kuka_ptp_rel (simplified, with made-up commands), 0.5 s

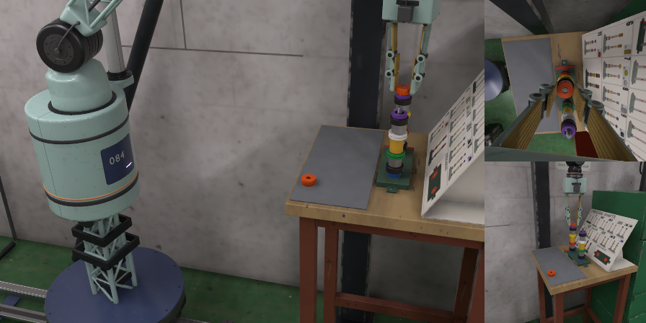R joints -19 43 77 0 60 -72, 883 295 1081, 0 0 -100, 100 2 0, 37. Torso joints 144. Base. Camera 1267 -1086 1653, -47 73 -49, 86 51 -5

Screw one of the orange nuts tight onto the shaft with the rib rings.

PTP_REL {A1 0.00, A2 -0.09, A3 0.19, A4 0.01, A5 -0.24, A6 21.63}
GRIP(28.4)
